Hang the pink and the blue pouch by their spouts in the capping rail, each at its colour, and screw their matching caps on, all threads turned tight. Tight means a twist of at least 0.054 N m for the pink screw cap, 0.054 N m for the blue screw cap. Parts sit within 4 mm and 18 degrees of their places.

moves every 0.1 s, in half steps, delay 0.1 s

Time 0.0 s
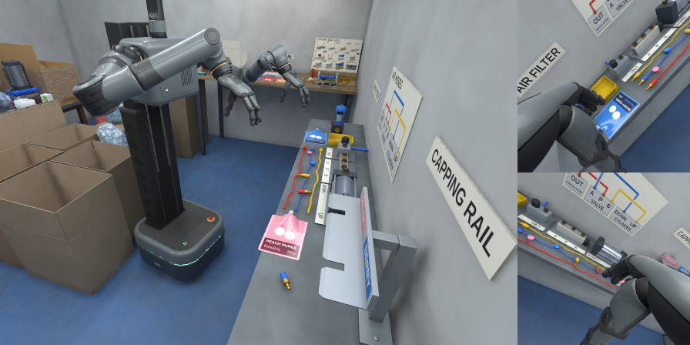C531 R488572464500600500588500453096t517487622i529606624m506607625r482607621e393551430 L544587563500600500412500547096t517513622i529394623m506393625r482393621e478579643

hold
R487502509 L495498511
R465504525 L487494530
R442504541 L479490550
R425506555 L470486566
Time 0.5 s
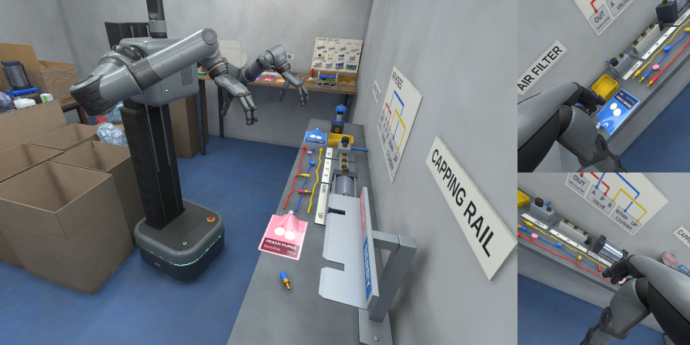C531 R483573468501600500588500453096t517487622i529606623m506607625r482607621e391550430 L543587567500600500412500547096t517513622i529394623m506393625r482393621e476579645

R425508555 L468484574
R438508546 L468484574
R462504530e492504500 L472488565
R484502510 L480490553
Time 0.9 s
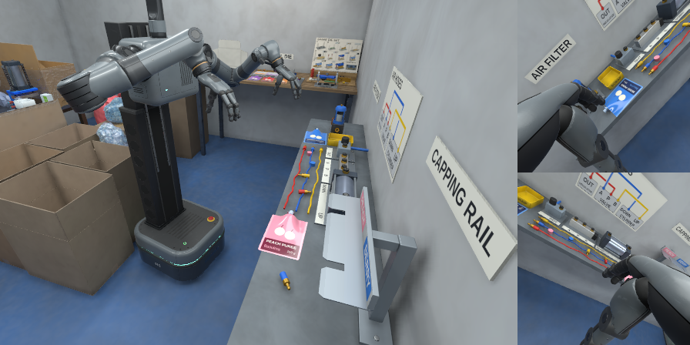C531 R469575479501600500588499453096t517487622i529606623m506607625r482607621e385548429 L536583583501600500412501547096t517513622i529394623m506393625r482393621e464581653

L488494534
L494498513
hold
L500500500
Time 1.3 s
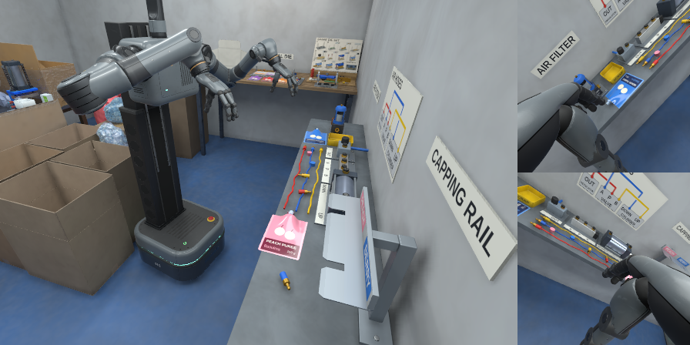C531 R468575479500600500588500453096t517487622i529606623m506607625r482607621e384549429 L533582589500600500412500547096t517513622i529394623m506393625r482393621e458582655

hold
B500500498
B502500493
B504500485
B506500476
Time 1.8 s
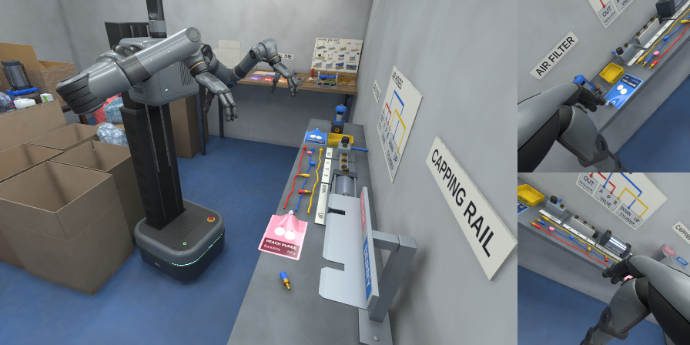C531 R467575478500600500588500452096t517487622i529606623m506607625r482607621e384549429 L534582587500600500412500548096t517513622i529394623m506393625r482393621e459582655

L501500496 B507500468
L501500496 B508500462
B510500456
R498500499 B512499450
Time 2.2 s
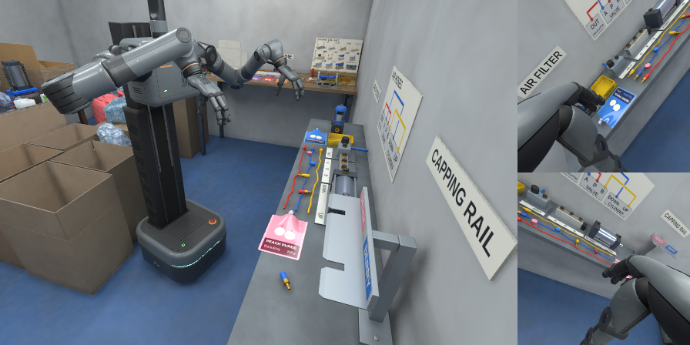C531 R462575469500600500582500443096t517487622i529606623m506607625r482607621e375549428 L539583570500600500417500556096t517513622i529394623m506393625r482393621e470582646

L501500498 B514499443
B515499438
B515499435
R498500499 B516499430
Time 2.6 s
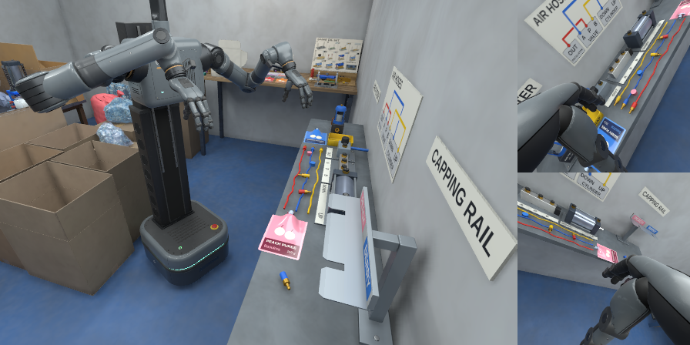C531 R450575454500600500571500430096t517487622i529606623m506607625r482607621e358549429 L544583540500600500429500570096t517513622i529394623m506393625r482393621e488582628

B518499425
L498498499 B519499422
B519498419
R499500498 L499500498 B519498416
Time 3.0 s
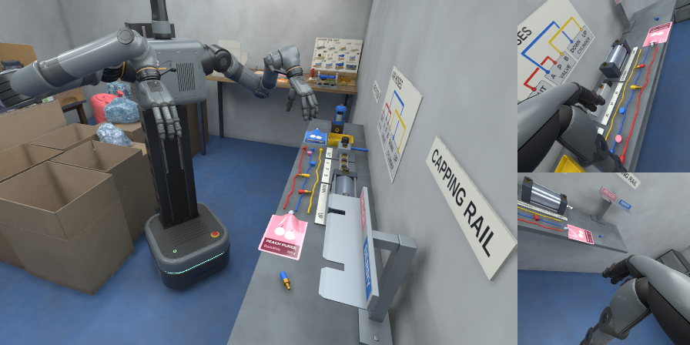C531 R431575439500600500554500416096t517487622i529606623m506607625r482607621e336549434 L542582502500600500446500584096t517513622i529394623m506393625r482393621e507582600

B520498415
B520498417
B520498417
B520498417
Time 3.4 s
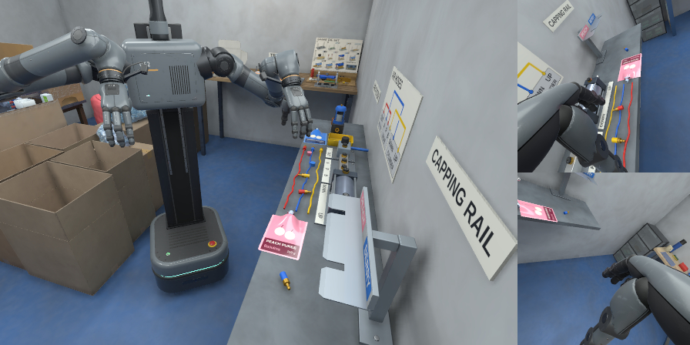C531 R405575426500600500531500405096t517487622i529606623m506607625r482607621e313549447 L529582459500600500469500595096t517513622i529394623m506393625r482393621e521582564

B519498419
B519498421
B518498425
B517498427
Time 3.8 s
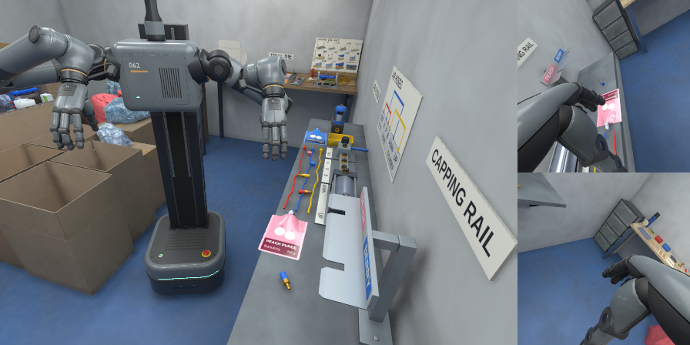C531 R379575421500600500506500400096t517487622i529606623m506607625r482607621e294549464 L507582423500600500493500600096t517513622i529394623m506393625r482393621e525582526

B516498431
B515498437
B515499441
B513499447
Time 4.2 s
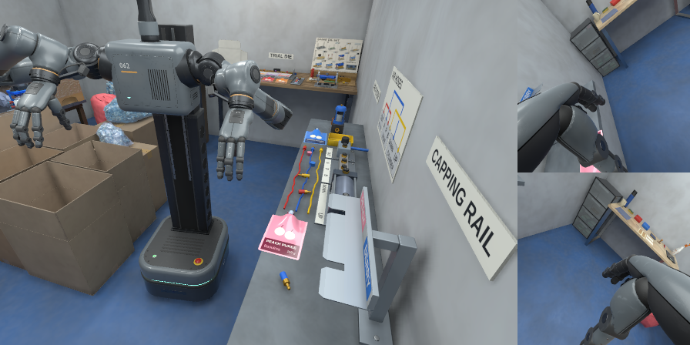C531 R357575422500600500486500401096t517487622i529606623m506607625r482607621e282549482 L482582398500600500514500599096t517513622i529394623m506393625r482393621e520582494

R502500501 L502500501 B511499452
B509499458
B508499465
B507499471
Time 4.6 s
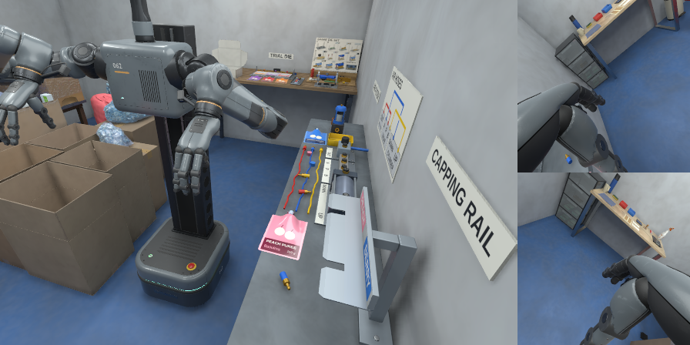C531 R342575425500600500472500404096t517487622i529606623m506607625r482607621e276549495 L463583384500600500528500596096t517513622i529394623m506393625r482393621e513582472

L502500501 B505499479
R502500499 B503499486
L503500503
B501499500
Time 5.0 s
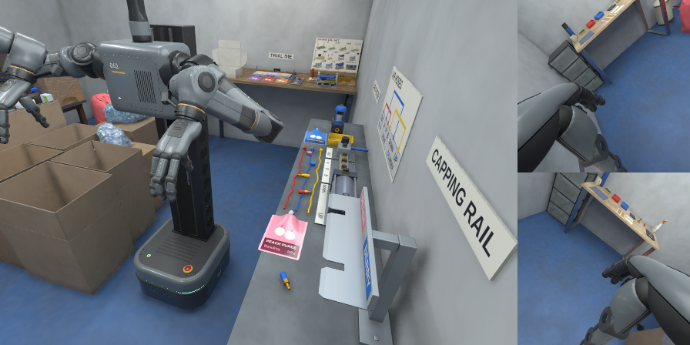C531 R337575427500600500467500406096t517487622i529606623m506607625r482607621e274549502 L455583379500600500533500594096t517513622i529394623m506393625r482393621e509582463

B502499507
B505499515
B507499523
R501500496 L502500499 B510499531
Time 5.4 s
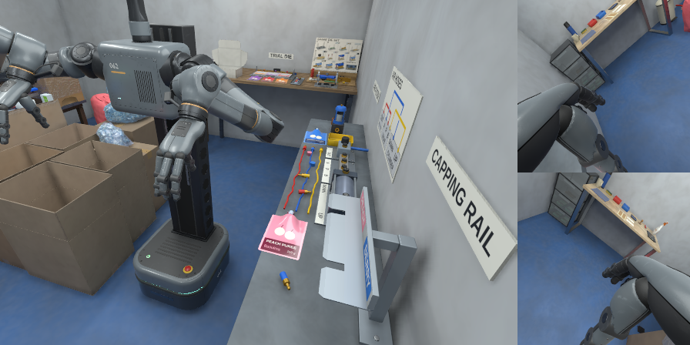C531 R338575424500600500469500405096t517487622i529606623m506607625r482607621e274549499 L458582379500600500531500595096t517513622i529394623m506393625r482393621e510582464

B512500538
B514500545
B515500551
B517500557
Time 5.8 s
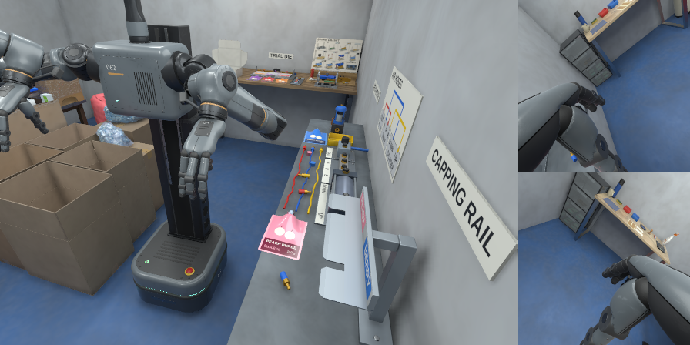C531 R347575412500600500479500402096t517487622i529606623m506607625r482607621e275549481 L471582380500600500521500598096t517513622i529394623m506393625r482393621e513582470

L502500501 B520501563
R502500499 B522501570
B523501575
L502502499 B524502579
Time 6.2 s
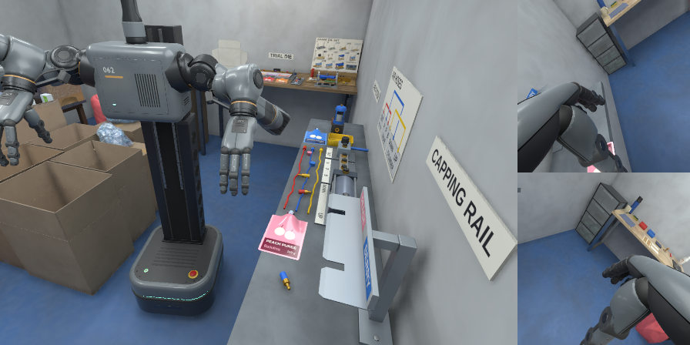C531 R364575396500600500496500400096t517487622i529606623m506607625r482607621e281549453 L491582386500600500504500600096t517513622i529394623m506393625r482393621e517582480

B525502583
B526502586
B527503588
B529503592
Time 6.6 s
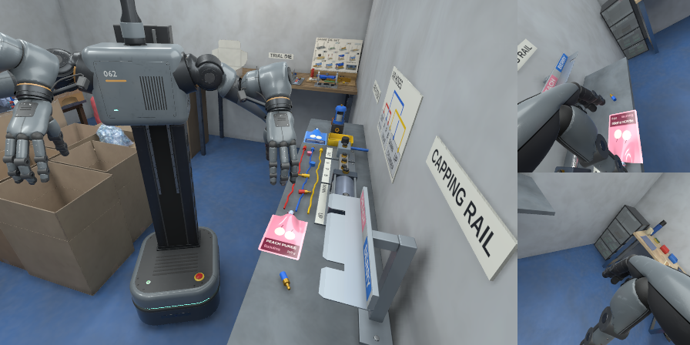C531 R389575380500600500518500402096t517487622i529606623m506607625r482607621e295549417 L516582398500600500481500598096t517513622i529394623m506393625r482393621e520582496

B529503593
B529503591
B529504591
B530504591
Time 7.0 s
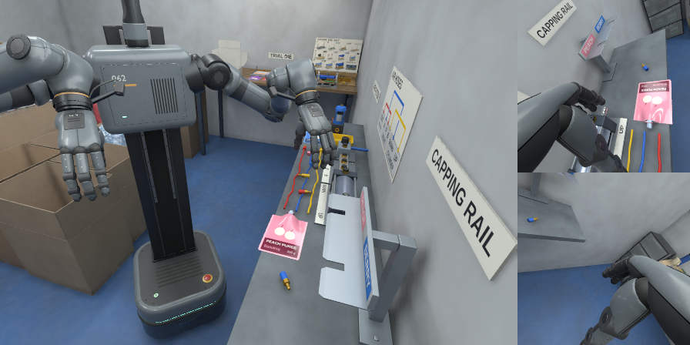C531 R423575368500600500543500410096t517487622i529606623m506607625r482607621e322549381 L540583419500600500457500590096t517513622i529394623m506393625r482393621e519582514

B529504589
B529504585
B528504583
B528503580
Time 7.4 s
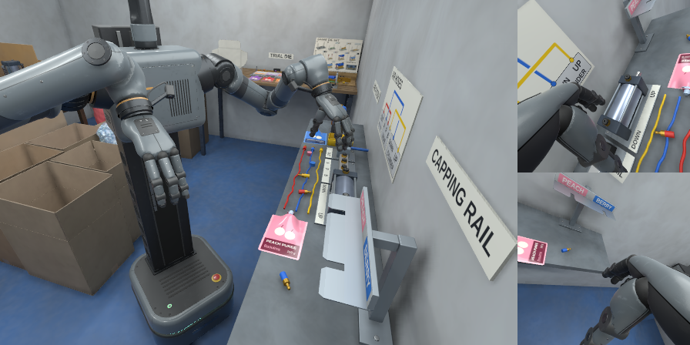C531 R459575366500600500566500424096t517487622i529606623m506607625r482607621e358549352 L558583446500600500434500575096t517513622i529394623m506393625r482393621e513582532

B527503576
B526503572
B524503569
B523503565
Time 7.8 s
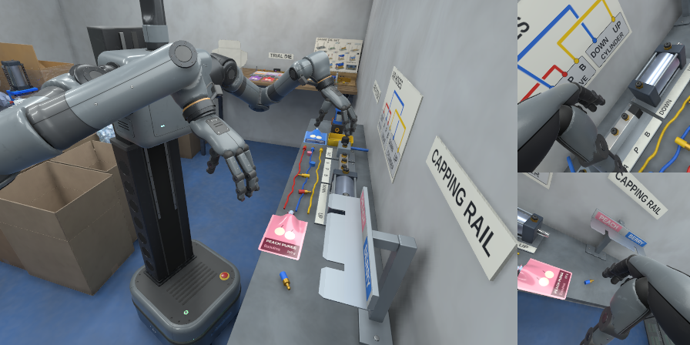C531 R490575372500600500581500442096t517487622i529606623m506607625r482607621e396549334 L569583473500600500419500558096t517513622i529394623m506393625r482393621e504582546

B521503561
B519502555
B518502550
B516502546
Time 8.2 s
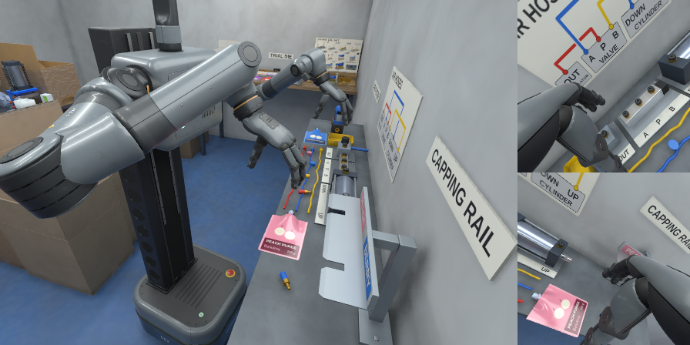C531 R513575382500600500591500458096t517487622i529606623m506607625r482607621e430549327 L572583495500600500409500542096t517513622i529394623m506393625r482393621e494582556

R498500499 L499500498 B514502542
R498500499 B512502536
B510502530
L500498500 B507502523
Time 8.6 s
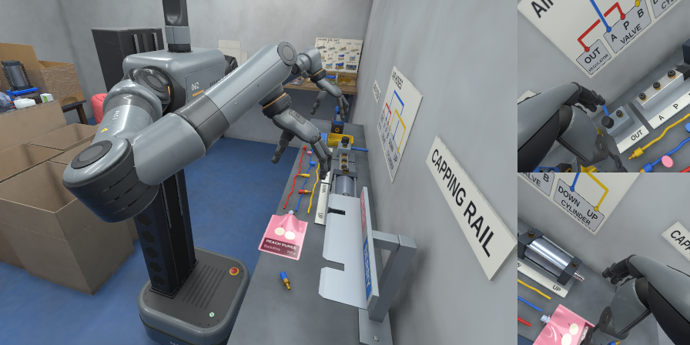C531 R527575390500600500595500469096t517487622i529606623m506607625r482607621e452549326 L572583509500600500405500531096t517513622i529394623m506393625r482393621e487582561

B505502517
R497500497 L499498498 B503502511
hold
hold
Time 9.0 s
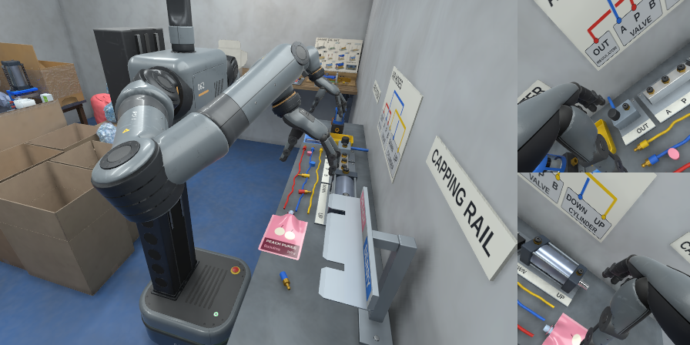C531 R532575393500600500596500473096t517487622i529606623m506607625r482607621e461549326 L572583514500600500404500527096t517513622i529394623m506393625r482393621e484582563

B500500500
Rm500498500
Rm500481499r501490501
Rm500456486r504458495
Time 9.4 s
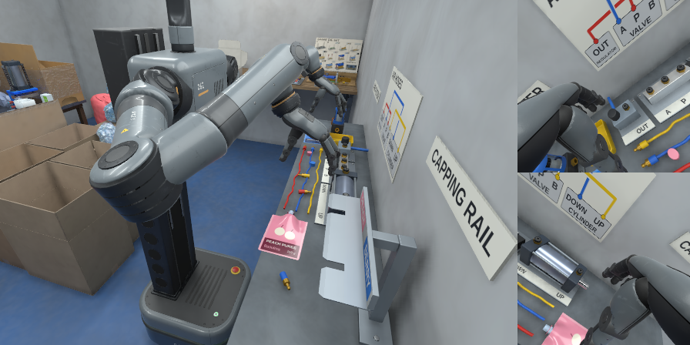C531 R531575393500600500596500473096t517487622i529606623m506602625r482605621e460549326 L572582514500600500404500527096t517513622i529394623m506393625r482393621e485582563

Ri500499500m500444464r505437468
Rm500458457r504448448
Rr501476454
Rm500495486r500496476
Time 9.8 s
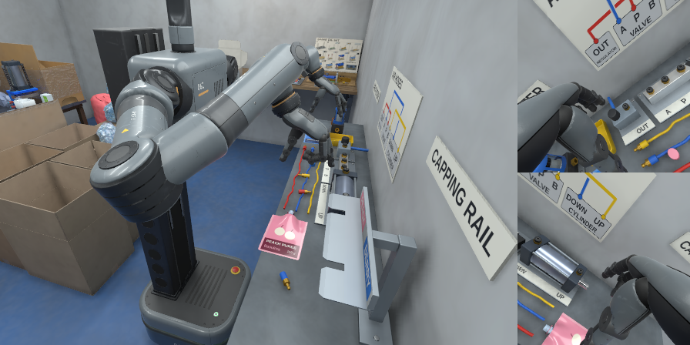C531 R531575393500600500596500473072t517487622i529605624m506546586r487541582e460549326 L572582514500600500404500527096t517513622i529394623m506393625r482393621e484582563

Rm500498494r500500492
Ri500499501m500500495
R499502502494502500500t500506502i499489502
R498508506485504500500t500511502i498483502
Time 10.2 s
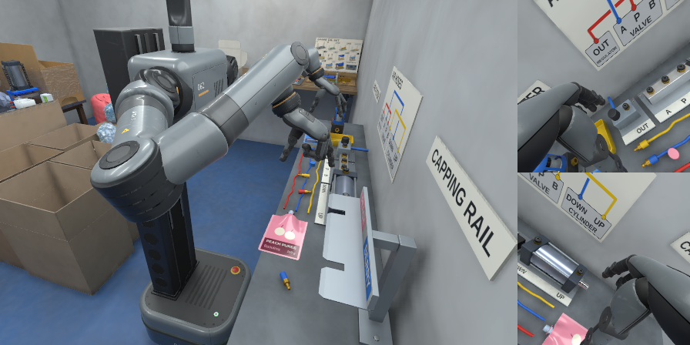C531 R531575393500600498596499472068t517488622i529602625m506544575r487540567e462549326 L572582514500600500404500527096t517513622i529394623m506393625r482393621e484582563

R497520516474508503500t500512501i499486500e563490521
R495536524465514504500t500512500i499491499e588478535
R494544527461516505500t500510500i499491500e598470544
R494544527463514504500t500512500i499488500e593462553
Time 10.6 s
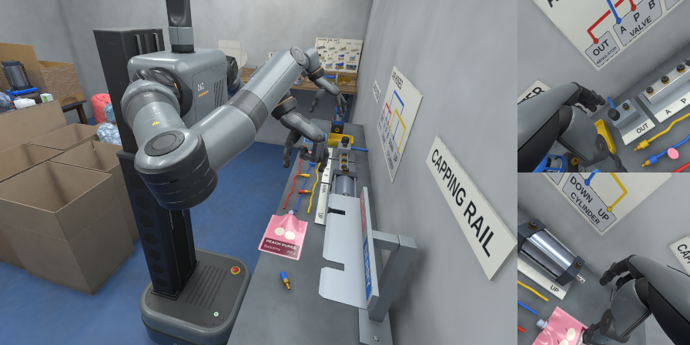C531 R530581396497598479594495466047t517502624i527587625m506544575r487540567e473547330 L572582514500600500404500527096t517513622i529394623m506393625r482393621e485582563

R494544527465514504500t500512500i499488500e591432565 Le498498499
R493546525467514507500t500510500i499488500e589404579
R492554521466514509500t500509500i499490500e584410596
R493566523464516510500t500508500i500495500e584432623
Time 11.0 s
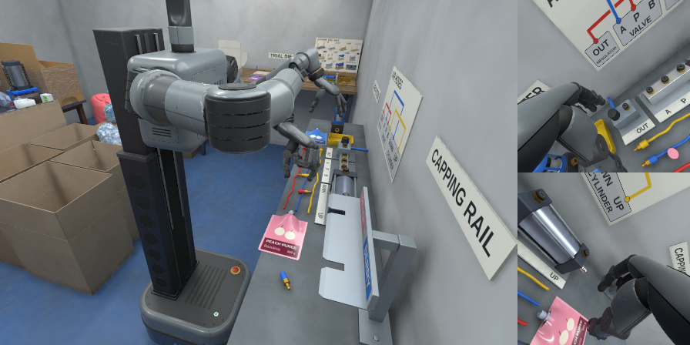C531 R529591400490589456590489458027t517515624i526572625m506544575r487540567e493533344 L572583514500600500404500527096t517513622i529394623m506393625r482393621e484582563

R494576521464516510500t500508500i500496500e578460638
R495578517468514509500t500499499i500496499e559500618
R497570511477510508500t500507498i499488497m500500498r500500498e540522591
R496552505488504505500t500503500i500501500m500500499r500500499e521510556
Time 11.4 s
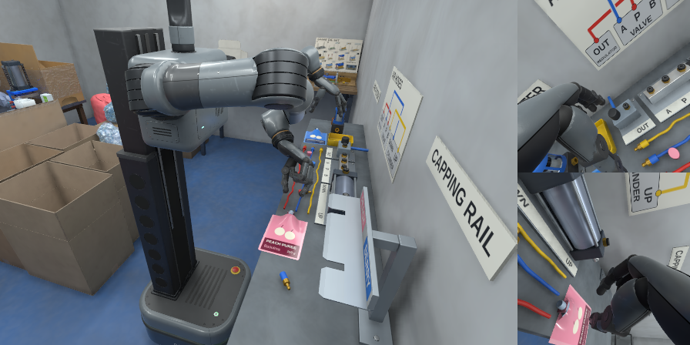C531 R528606404478574436586484451017t517521623i525565625m506544575r487540567e509525370 L572583514500600500404500527096t517513622i529394623m506393625r482393621e484582563

R498532501i500503501m500500501e509498534
R498514501t500499501m500500501r500500501
Rt500507499i499493498m500500499r500500499
Rt500502500i500501500m500501500r500500501
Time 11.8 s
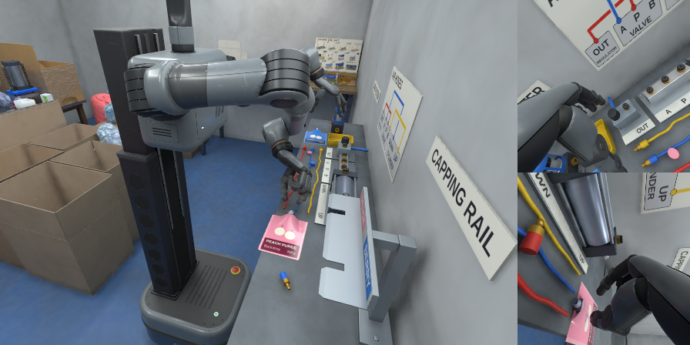C531 R527612404476571434585483451014t517524624i525566625m506544575r487540566e512526379 L572582514500600500404500527096t517513622i529394623m506393625r482393621e484582563

Rt500501500m500500501
R501504498m500500501
R501512496e501502502
R500524494502502501500e503500511
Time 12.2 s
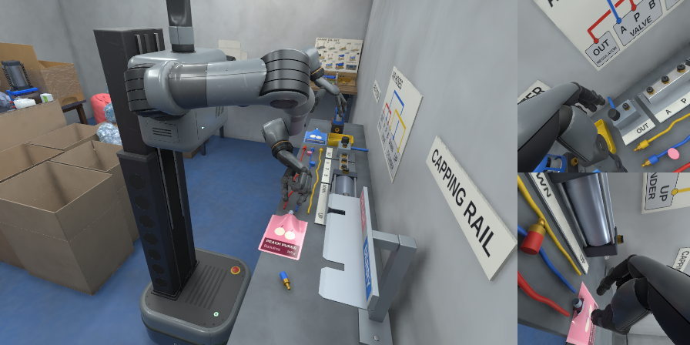C531 R527613404476572434585483451012t517527623i525566625m506544575r487540567e512526379 L572582514500600500404500527096t517513622i529394623m506393625r482393621e484582563

R500532494e504500520
R501536496e505500525
R501530498e505502526
R501522498e503500524
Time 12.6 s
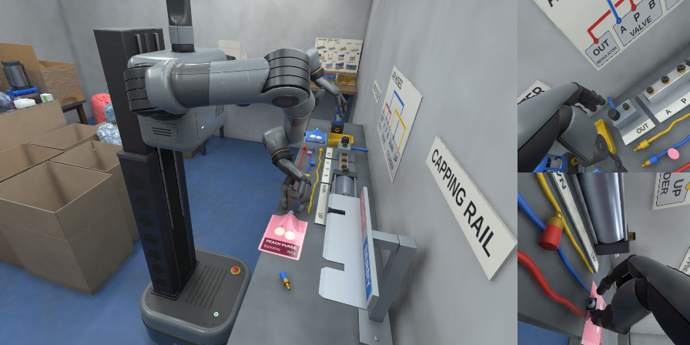C531 R527620403475572435585484450013t517526623i525567625m506544575r487540567e513527383 L572583514500600500404500527096t517513622i529394623m506393625r482393621e484582563

R500514500e503500520
R500508500e501496511
hold
hold
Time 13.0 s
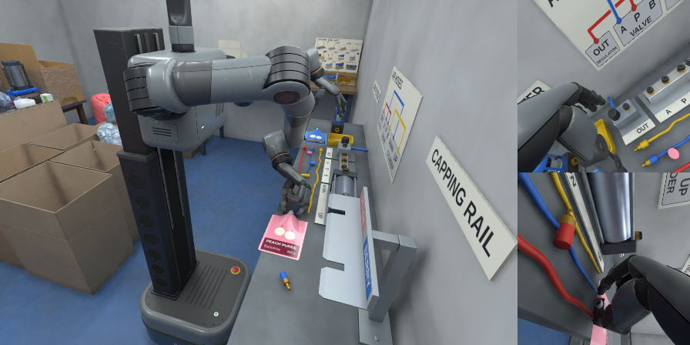C531 R527622403476572435585484450012t516527623i525567625m506544575r487540567e514526387 L572582514500600500404500527096t517513622i529394623m506393625r482393621e484582563

hold
R499500498499500498500t501504500i500496500e500494506
R499498498t501505500i500495500e500490515
R499498498
Rt500504500i499495500
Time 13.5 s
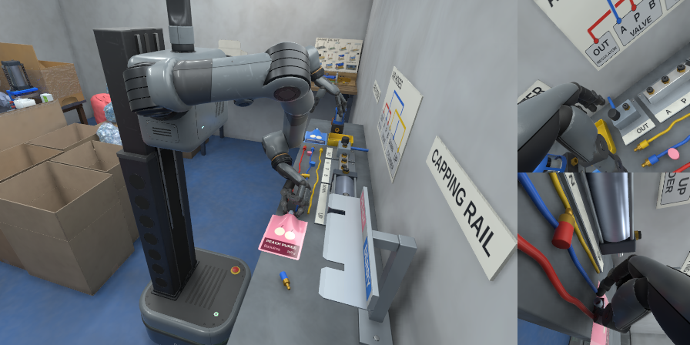C531 R527622403476572435585483450007t517530623i525563625m506544575r487540567e514525388 L572582514500600500404500527096t517513622i529394623m506393625r482393621e484582563

Rt500503500i500495500
Rt500503500i500495500
Rt500501500
Rt501503499i500496498m500500499r500500499
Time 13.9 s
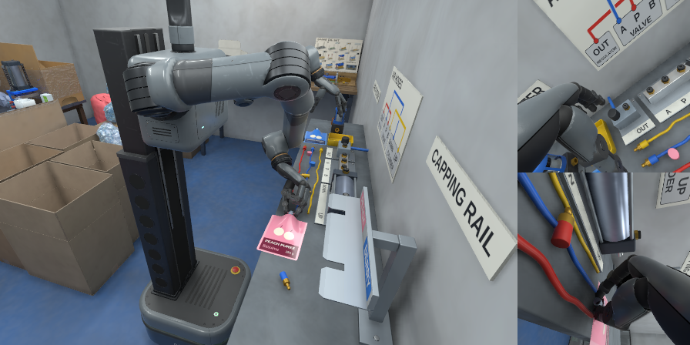C531 R527622403476572435585483450002t517533624i525559625m506544575r487540567e514525389 L572582514500600500404500527096t517513622i529394623m506393625r482393621e484582563

R500498500t501508498i499492497m500500497r500500497
R501486498t501512496i499489495e496478505
R501468498500504500500t501509497i499492497m500500497r500500497e492458512
R500442492500512500500t501506498i499495498m500500497r500500497e485444500
